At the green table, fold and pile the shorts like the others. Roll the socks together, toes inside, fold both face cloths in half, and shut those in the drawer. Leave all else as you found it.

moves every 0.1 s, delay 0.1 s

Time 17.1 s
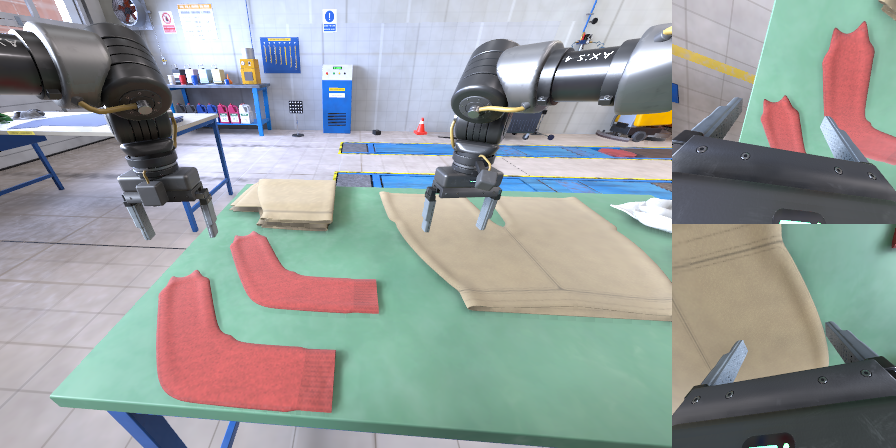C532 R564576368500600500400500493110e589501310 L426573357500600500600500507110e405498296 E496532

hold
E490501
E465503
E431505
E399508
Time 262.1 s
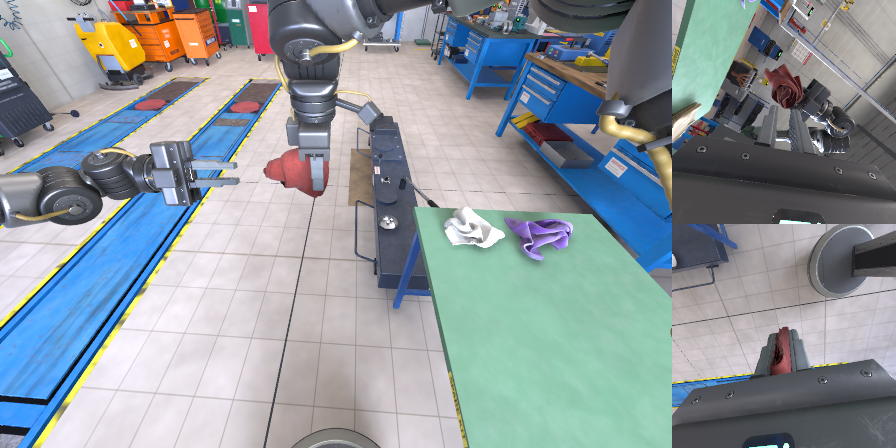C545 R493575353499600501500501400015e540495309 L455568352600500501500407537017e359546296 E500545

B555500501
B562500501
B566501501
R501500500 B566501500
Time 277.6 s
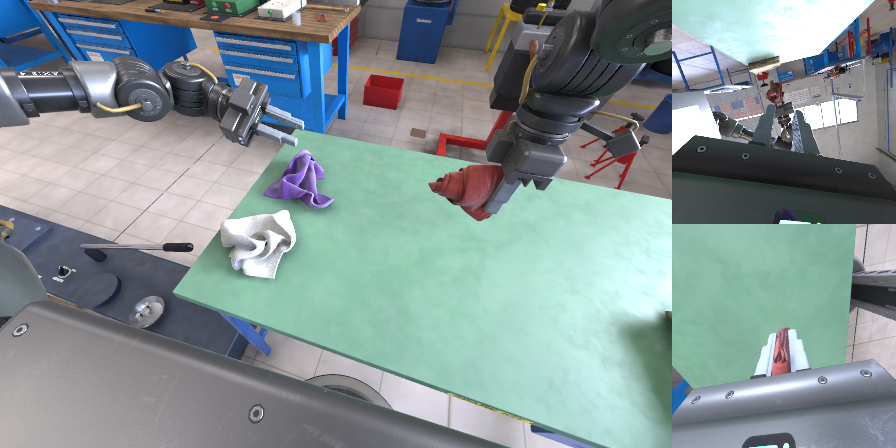C552 R569584322497600492472491404014e607491279 L483574361592531476535464586028e377536324 E515552

R538509475498501500500e539515483 L491511501487494519500
R536513476497501500500e536518485 L491510500487492519500e503490499
R534517478e535522487 L491511501487491519503e503492500
R533520479498500500500 L490512501488490519500
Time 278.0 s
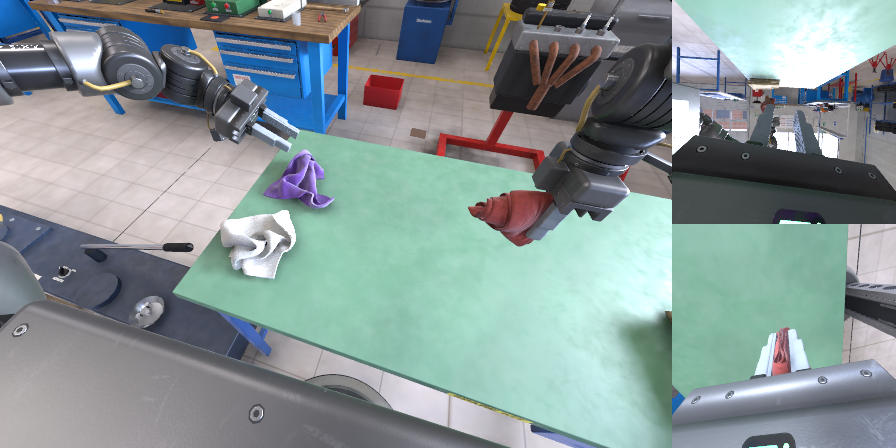C552 R584590312496599489471489405014e623499273 L479578362584550478531490595031e378531324 E515552

R533520479498500501500 L490511502490490519500
R534520478498501500500 L490511501490489520500
R533519477498501500500 L489511501490488520503e510488504
R533519478498501500500 L489511501491487520500
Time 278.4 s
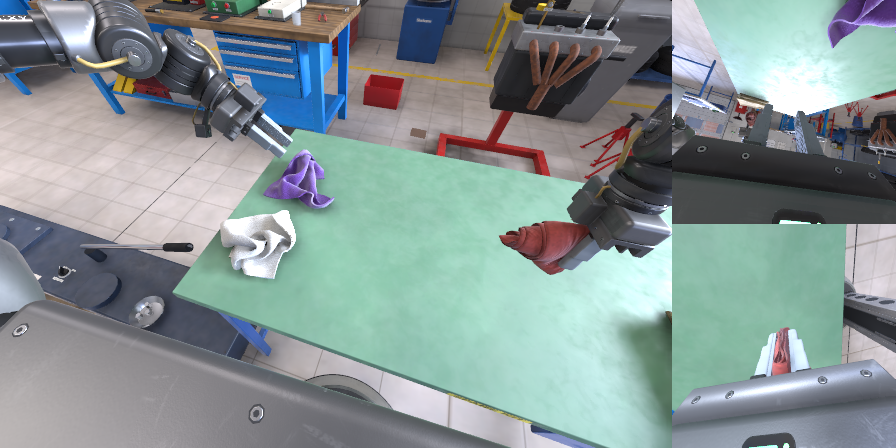C552 R598598303496599487471486405014e635506265 L475583362571568481515512598034e382525325 E515552

R533519479498501500500 L488512501492486519500
R533520479498501500500 L488511501493485519500
R533520478498500500500e518515479 L489510501494485519503
R533519478498500501500e516514478 L489510501494484518500
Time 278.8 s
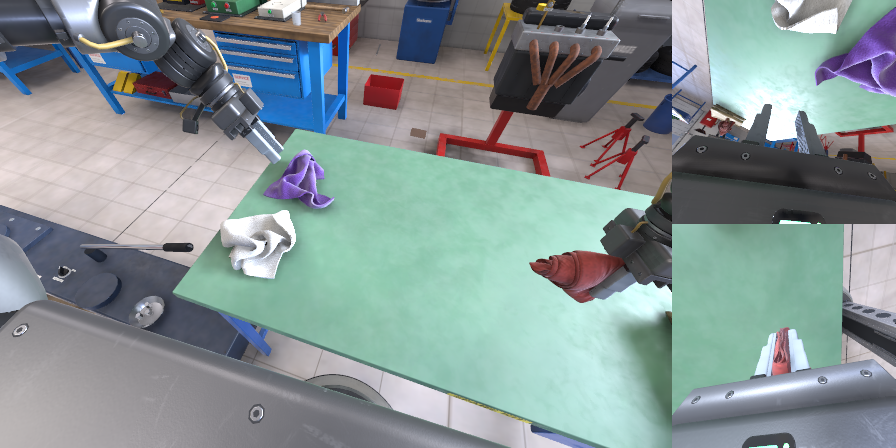C552 R610605296495599485470484406014e642512258 L470587363556582485493522597038e385521326 E515552

R533519478 L489509502495483518500
R533520478498501500500 L488509502496483517500
R533520478498501500500e517526478 L489508501497483516503e515494507
R533519479498501500500e516526478 L490509501497482515500e514497507
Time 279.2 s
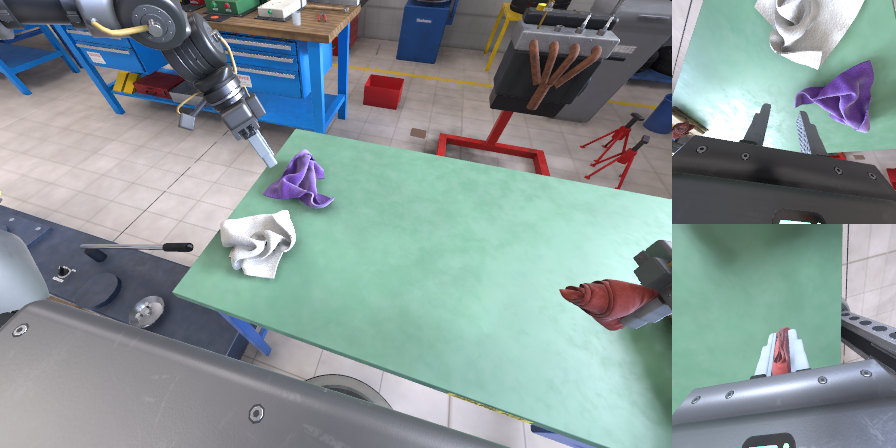C552 R626614286494598482470481407014e651521246 L465591364535593491461523589040e393514328 E515552

R531519480498501500500 L490508501498482514500
R521520486 L491507501498482514500
R509520493 L491506501499482513503
R502519498 L492506502500481511500
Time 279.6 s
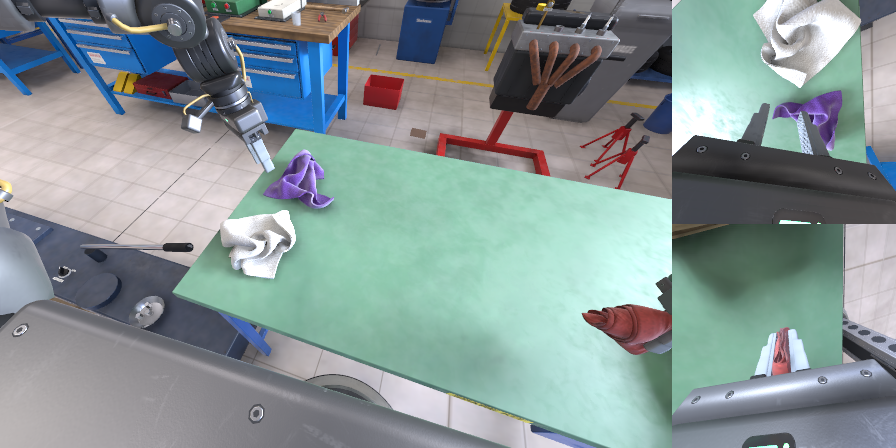C552 R635623280493598480469479407014e655529241 L461594364518598495435515575043e399512331 E515552

R501520499 L492506502500481510500
R501520498 L492505501500481509500
R502520498e503516502 L494504500500481508503
R502519498e503515501 L496503500500481506500
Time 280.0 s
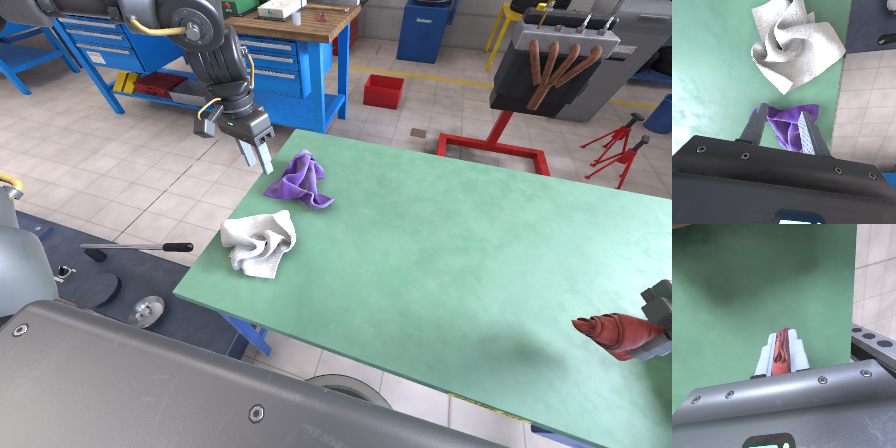C552 R636631279493598480469479407014e656534242 L458596364506600499416505554046e404511332 E515552

R502520498e503517501 L496503500501481505500
R501519498e503518500 L497502501501482504500
R501518498e503518499 L498501500500483502500
R501512499e502511499 L500500500500489501500
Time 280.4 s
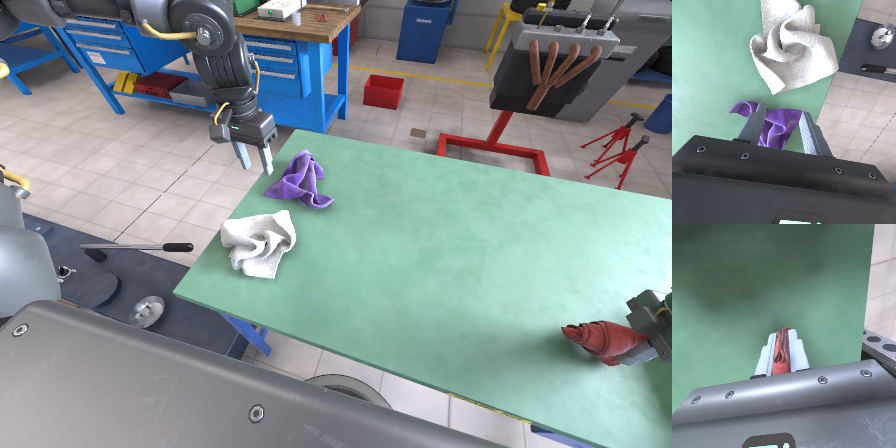C552 R636639278493598480469479407014e657541242 L457597365500600500405500530046e406511333 E515552

L500500500500495500500
R500500500
hold
hold
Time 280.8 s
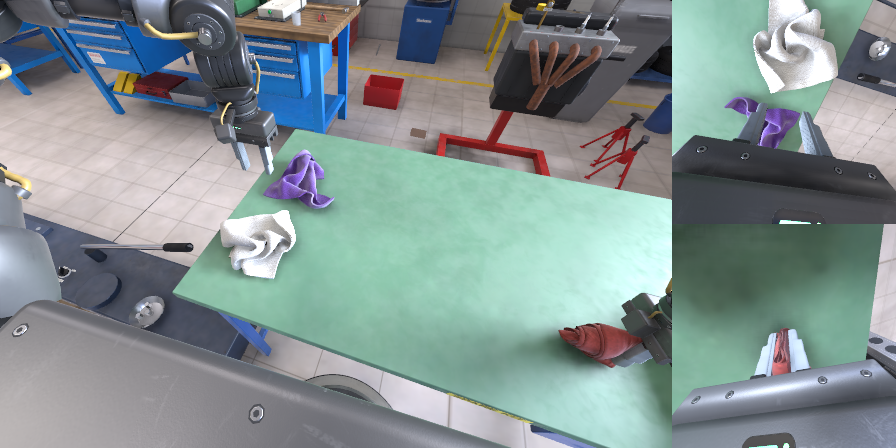C552 R636640278493598480469479407014e657542242 L457597365500600500403500525046e407511333 E515552

hold
hold
R500500500500500500508
hold
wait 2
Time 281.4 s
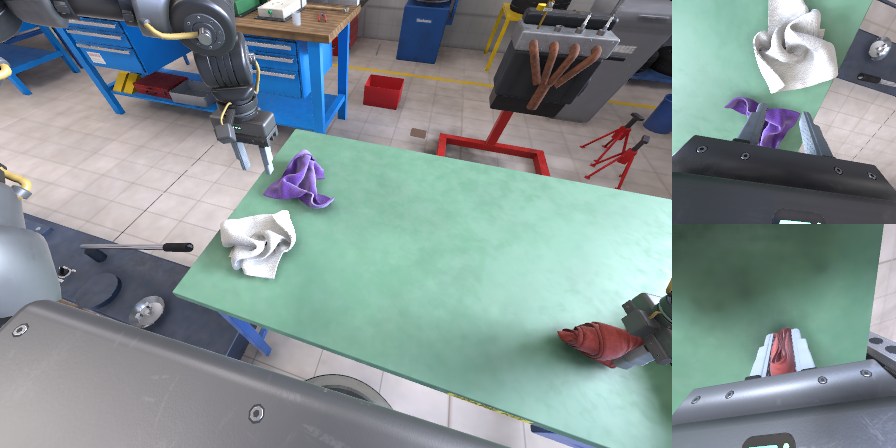C552 R636640278493598480469479407022e657542242 L457597365500600500403500526046e406511333 E515552

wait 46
R500500500500500500508
R500499500
R500499500500500500518
hold
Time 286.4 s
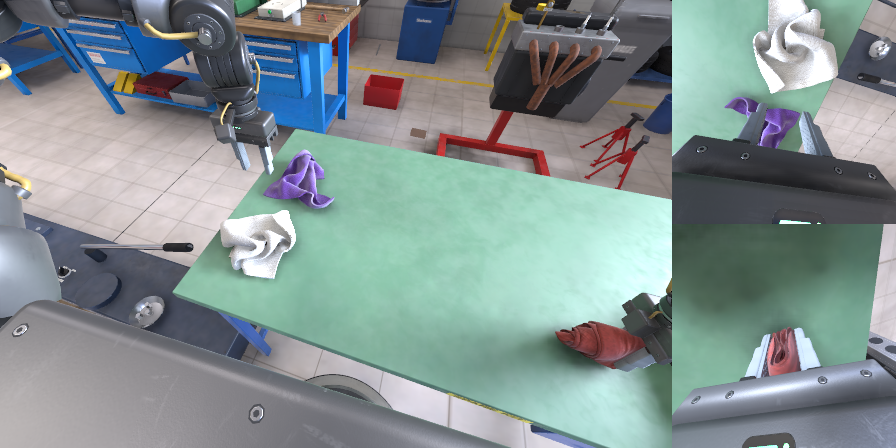C552 R636640278493598480469479407040e657542242 L457597365500600500403500526046e406511333 E515552

R500499499500500500510
R500498499
R499498500500500500512
hold
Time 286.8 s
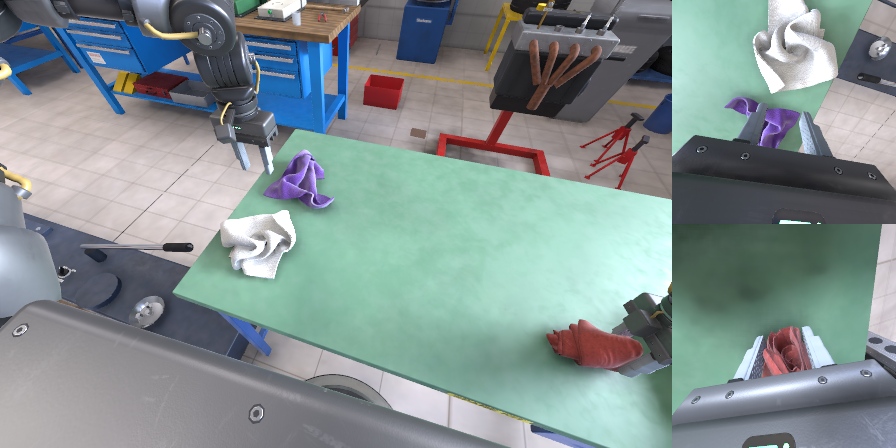C552 R636640278493598480469479407063e657542242 L457597365500600500403500526046e406511333 E515552

R500499500500500500513
hold
R500498500500500500514
hold
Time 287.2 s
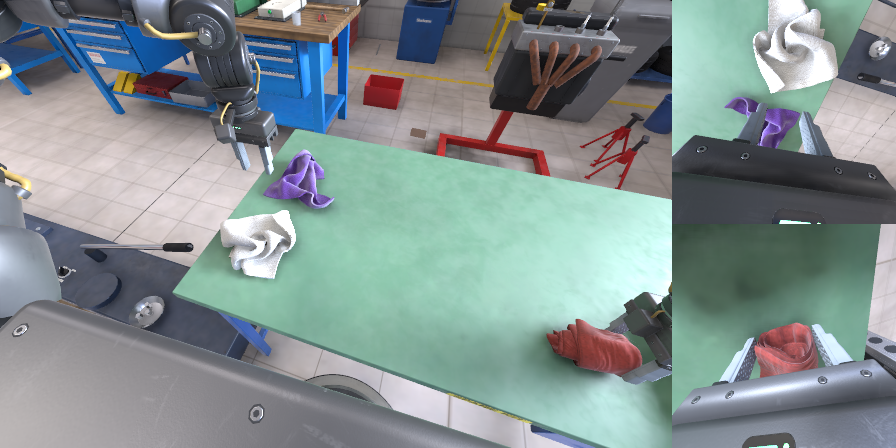C552 R636639278493598480469479407089e657542242 L457597365500600500403500526046e406511333 E515552

R500498500500500500511
hold
R500496500
R501487501502500499500
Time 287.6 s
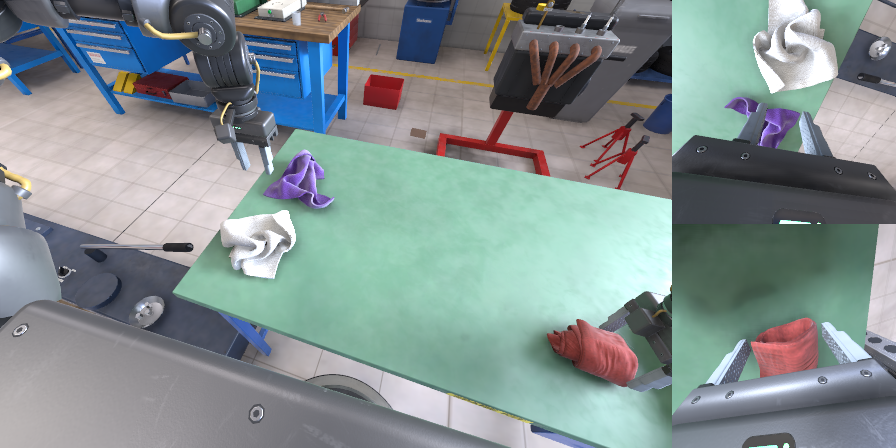C552 R636638278493598480469479407100e657542241 L457597365500600500403500526046e406511333 E515552

R502476503503500499500
R502471503504500499500
R502470503504499499500
R503471503504500498500
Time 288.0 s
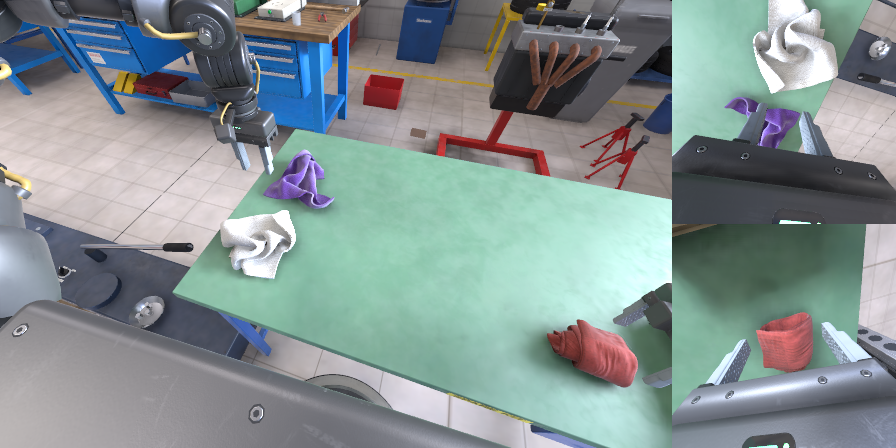C552 R637629279495599485469484406100e658539237 L457597365500600500403500526046e407511333 E515552

R503471504504500498500
R503471504504500499500e498487491
R502473503503500499500e498484491
R501484502502500499500e498488495
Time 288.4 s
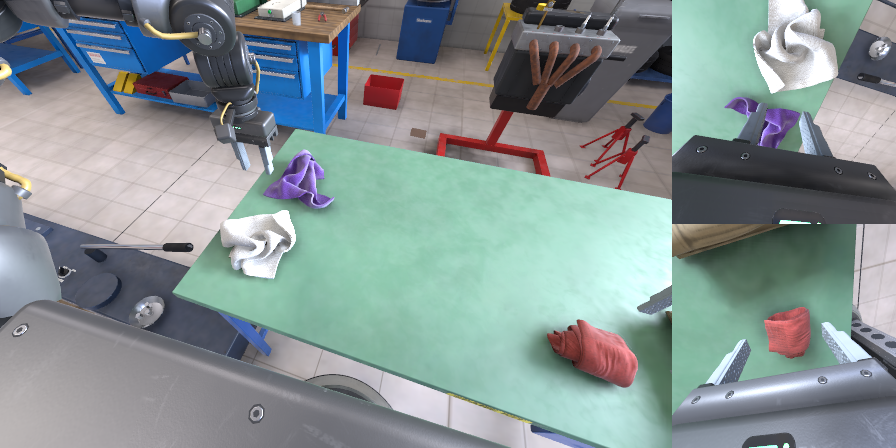C552 R638616281497600491469491405100e657533231 L457597365500600500403500526046e406511333 E515552

R500495500
R500500500
hold
hold
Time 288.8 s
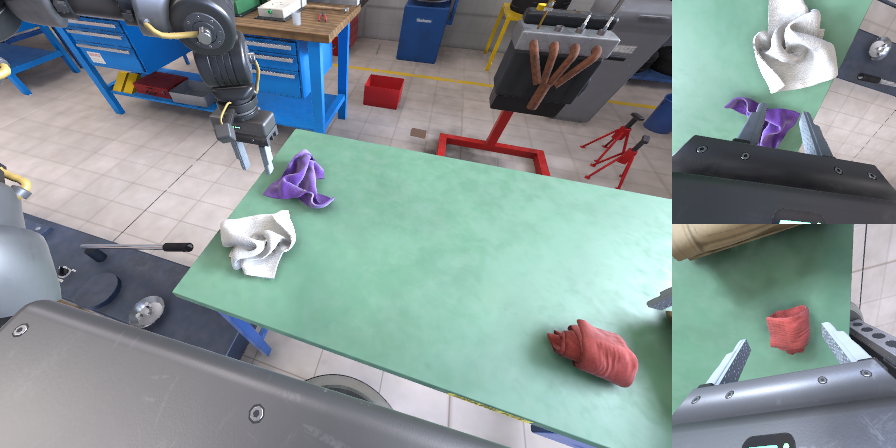C552 R639614281498600492469491405100e657532231 L457597365500600500403500526046e406511333 E515552

hold
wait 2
R487495512500500500495 L501505490
R474490523501500500490 L503510481500501501500
R466487529 L502513477
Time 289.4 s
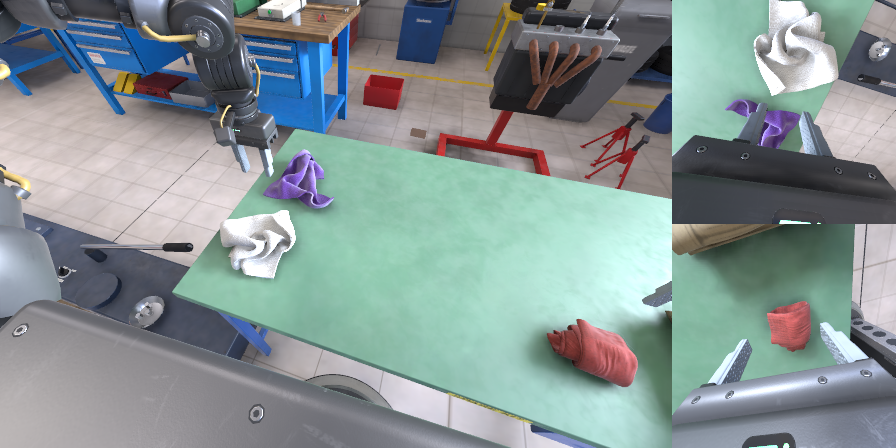C552 R633613286498600492469492405090e655529236 L457599361500600500403500526046e405512334 E515552

R466488529502500500495 L502514476500500501500
R467488529502500500500 L503514476501500501500
R468488528502500500495e484481534 L504513476e503501501
R468488529 L504512476500500501500e505500502
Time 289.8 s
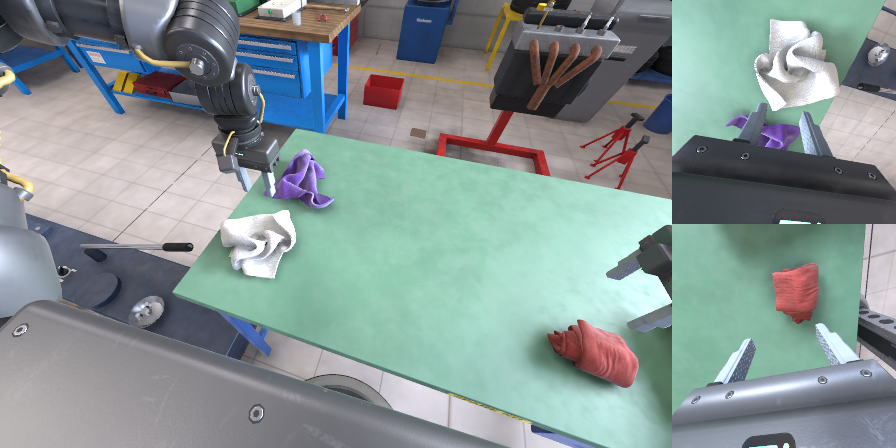C552 R620608297498600494469494405080e650522250 L459605351498600501404498526046e405514334 E515552

R467488529502500500495 L503513476500500502497e506503504
R467488528 L503518476e507508507
R467487529502500499495 L504523476500501501500
R468488529 L504525476
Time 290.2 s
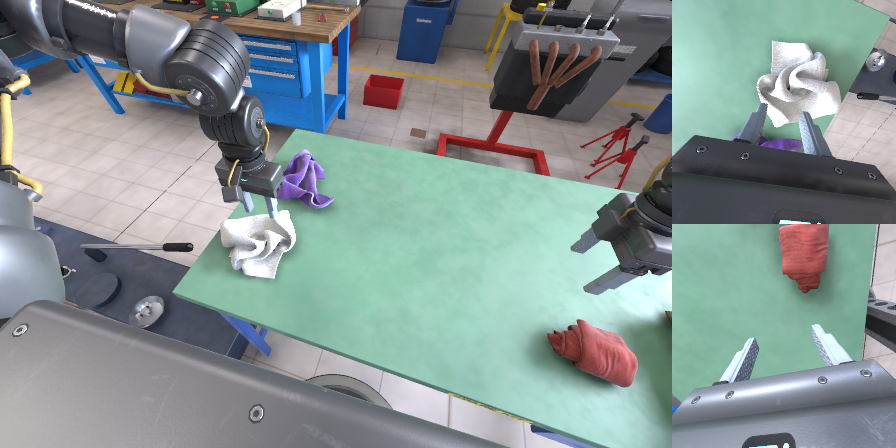C552 R606603309499600497469496405070e641516264 L461612341496600502404496527043e408516337 E515552

R467488529502500500495 L503526476500500501500
R467488529 L503525476500500501500
R467488528502500500495 L503524477500501501500
R468488528e470488526 L504525476500501501500
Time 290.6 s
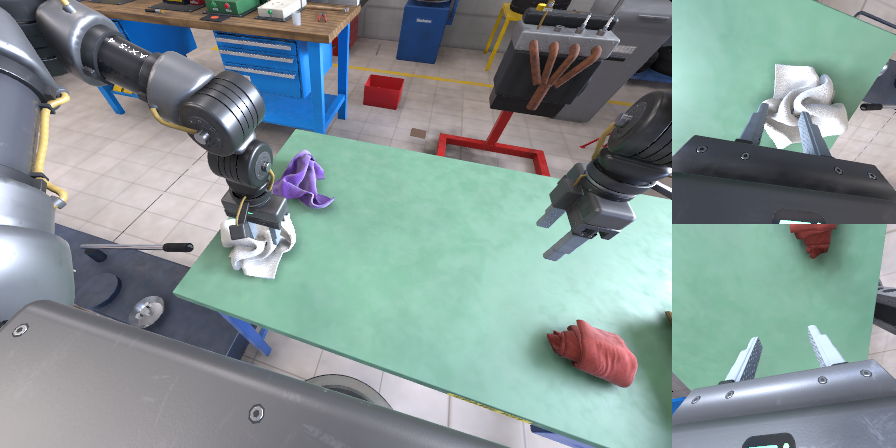C552 R593598321500600499468498405060e631512276 L462623331494600502404494527043e414523341 E515552

R470488526 L503524478500500501500
R480492517501500500500 L502515485
hold
R500500500
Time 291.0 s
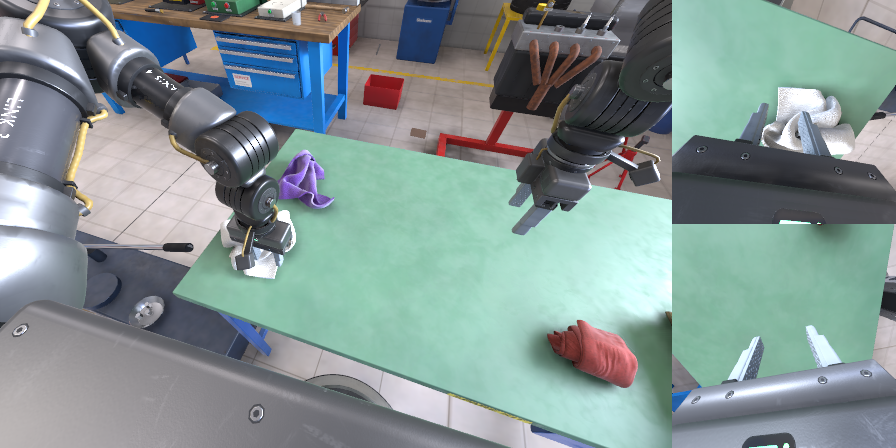C552 R584595328500600500468500405060e623509282 L463629325494600502404493527043e421528344 E515552

hold
hold
hold
L499501501
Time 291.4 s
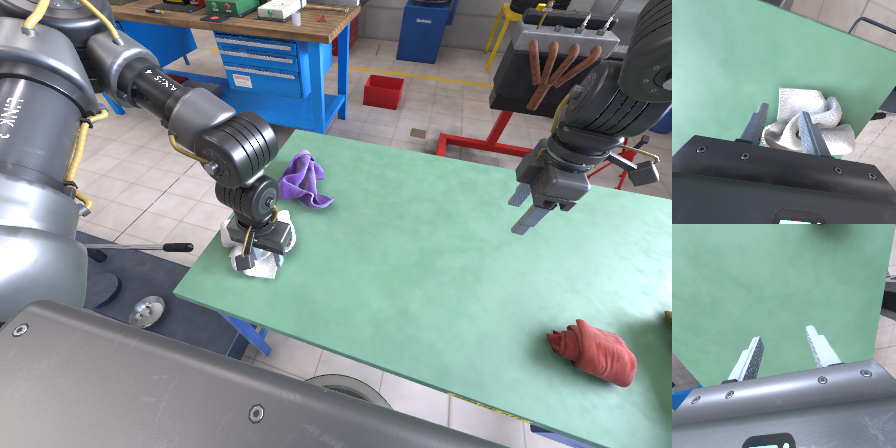C552 R584595328500600500468500405060e623509282 L463629325494600502404493527043e420528344 E515552

hold
L500500500
hold
hold
L500507499500498500497
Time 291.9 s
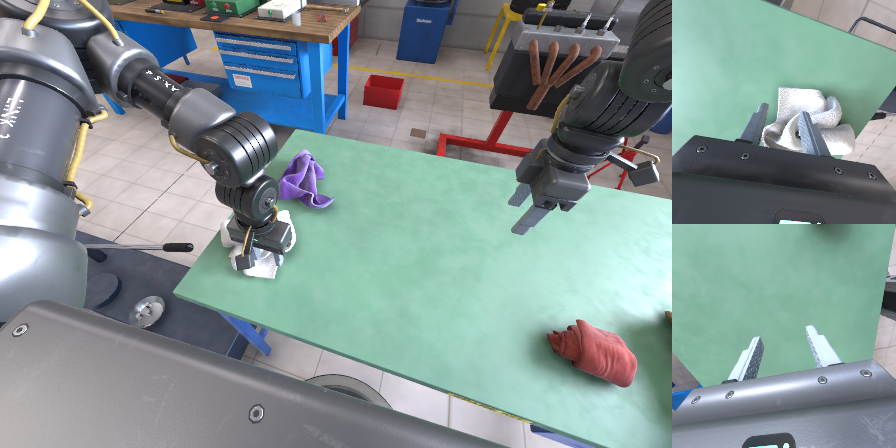C552 R584595328500600500468500405060e623509282 L463629326494600502404493527043e420528344 E515552

L500514498500496500496
L500518497500496500500e508513504
L500519498500495500500
L500518498501495500500
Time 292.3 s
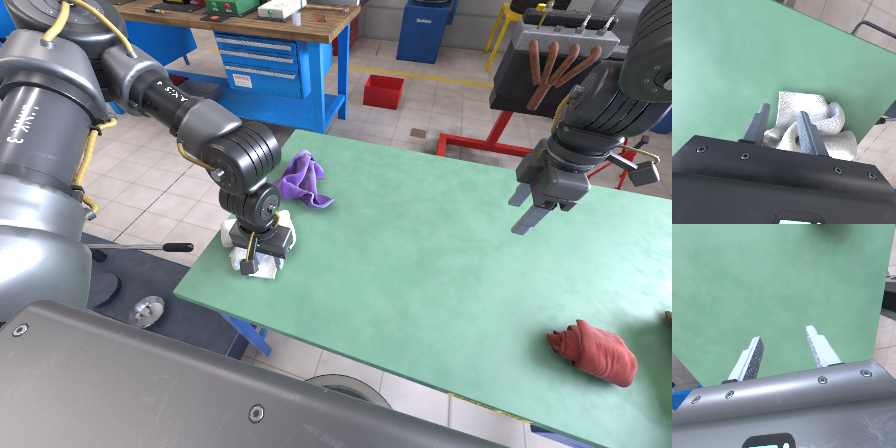C552 R584595328500600500468500405060e623509282 L463635325493600501403493523039e422533346 E515552

L499517497500496500500
L500513498500497500500
L500509499
L500506500
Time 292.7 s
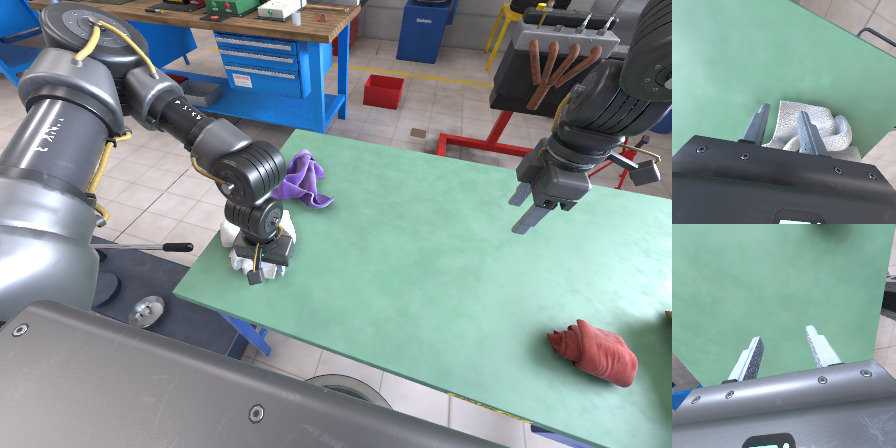C552 R584595328500600500468500405060e623509282 L463641324493600501402493517039e423538347 E515552

L500506500
L500506500
L500505500
L500503500
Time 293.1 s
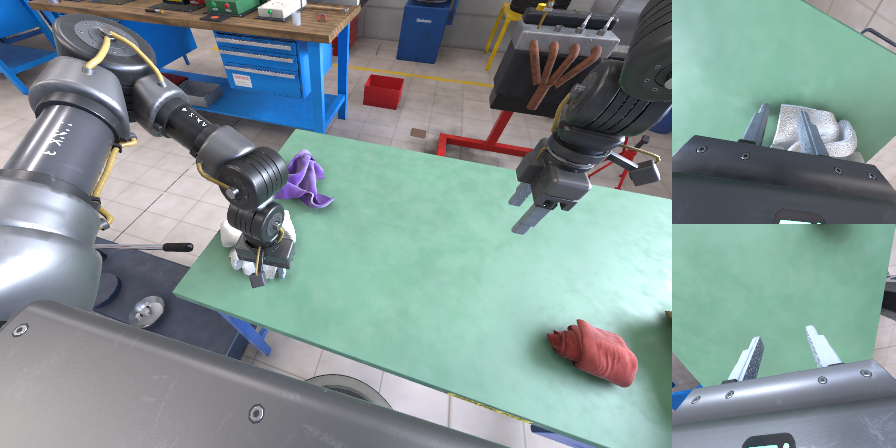C552 R584595328500600500468500405060e623509282 L463644324493600501402493517039e423541348 E515552

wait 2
L499502500500500500494
L498502500500500500489
hold
L497502500500500500484
L496502501
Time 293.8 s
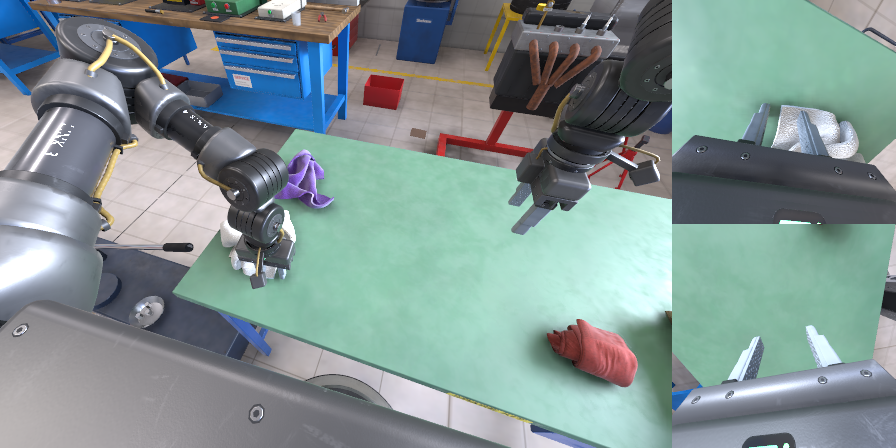C552 R584595328500600500468500405060e622509283 L462644324493600501402493517040e423541348 E515552

L496502501500500500479
hold
L498502500500500500476
L496502500
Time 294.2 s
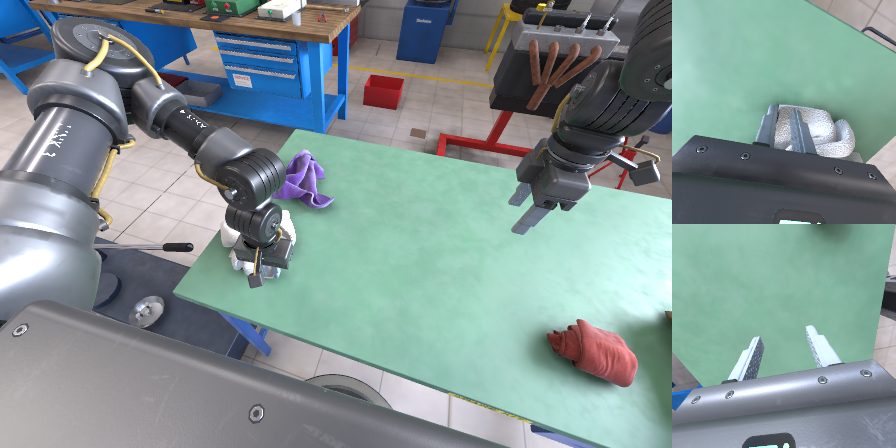C552 R584595328500600500468500405060e623509282 L462644325493600502402493517014e422541348 E515552

L495503500
L495504500
hold
hold
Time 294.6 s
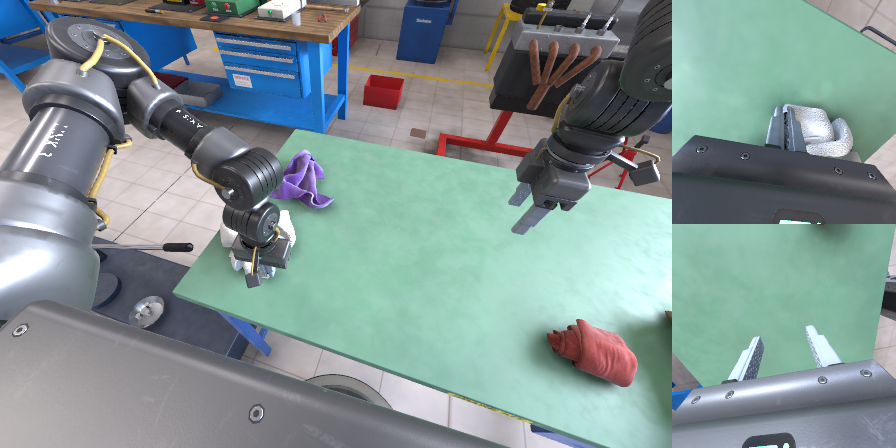C552 R584595328500600500468500405060e622509283 L460644325493600502402493517003e420541347 E515552

hold
hold
L500497501499501499500
L501491501499502498500
L503486501499503497500
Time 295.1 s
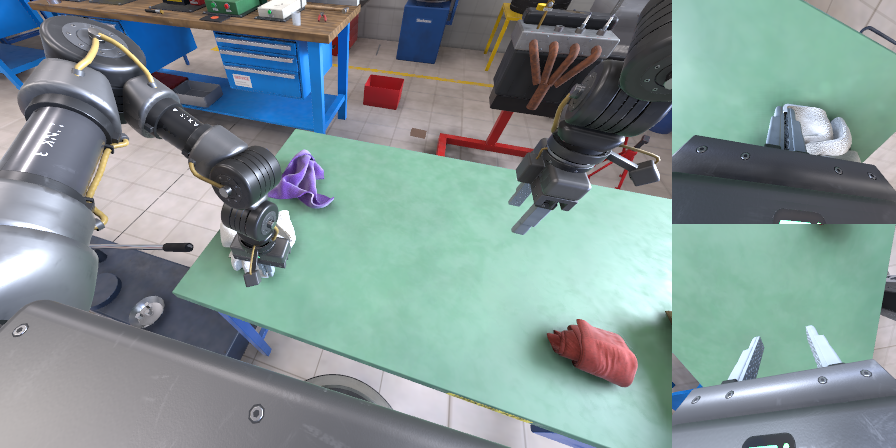C552 R584595328500600500468500405060e622509282 L460643325494600501402494518003e420540347 E515552

L504484500499503497500
L504483499499503496500
L504482500499503497500
L506475504499507498500e496477493
